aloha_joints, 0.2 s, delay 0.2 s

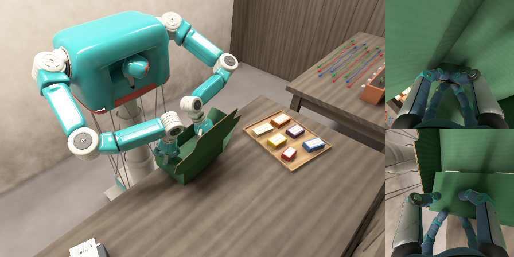R joints 59 21 -62 87 75 -100 113, 375 -61 866, -27 -2 -96, 73 -66 -19, 49, tips 0 -29 123, 30 0 124, 0 33 124, -14 0 117. L joints 56 32 -74 105 -140 98 -16, 437 153 844, 33 25 -91, -6 -96 -29, 1, tips 0 8 117, 10 0 120, 0 -7 118, -7 0 119. Torso joints 490. Base. Camera 992 -467 1676, -55 50 -67, 69 73 -2
[0.983, 0.558, -1.286, 1.824, -2.448, 1.708, -0.274, 0.01, 0.000, 0.008, 0.117, 0.010, 0.000, 0.120, 0.000, -0.007, 0.118, -0.007, 0.000, 0.119, 1.026, 0.368, -1.089, 1.522, 1.316, -1.742, 1.976, 0.39, 0.000, -0.029, 0.123, 0.030, 0.000, 0.124, 0.000, 0.033, 0.124, -0.014, 0.000, 0.117, 0.490, 0.000, 0.000, 0.000]

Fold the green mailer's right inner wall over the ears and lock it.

[0.980, 0.557, -1.287, 1.823, -2.449, 1.699, -0.275, 0.00, 0.000, -0.013, 0.100, -0.025, 0.000, 0.084, 0.000, 0.025, 0.086, 0.025, 0.000, 0.085, 1.016, 0.369, -1.096, 1.520, 1.309, -1.733, 1.968, 0.28, 0.000, -0.029, 0.123, 0.036, 0.000, 0.125, 0.000, 0.026, 0.123, -0.055, 0.000, 0.126, 0.490, 0.000, 0.000, 0.000]
